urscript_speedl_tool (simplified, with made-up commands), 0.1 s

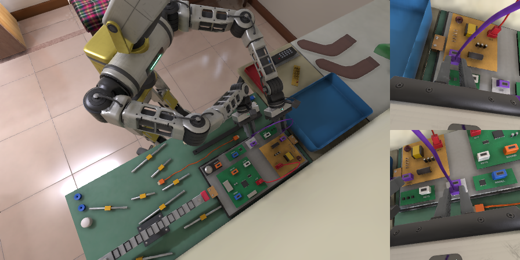R 279 778 291, 38 68 -63, -86 0 -52, 18. L 422 778 316, 38 68 -62, -85 0 -52, 18. Base. Camera 1631, 3 93 36, 100 -3 0

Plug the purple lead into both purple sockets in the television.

right: speedl(in_tool([0.046, -0.003, 0.051, 0.00, 0.00, 0.00]), a=5)
right: rq_move(255)
left: speedl(in_tool([0.046, -0.001, 0.053, 0.00, 0.00, 0.00]), a=5)
left: rq_move(255)
set_base([0.000, 0.000, 0.00])
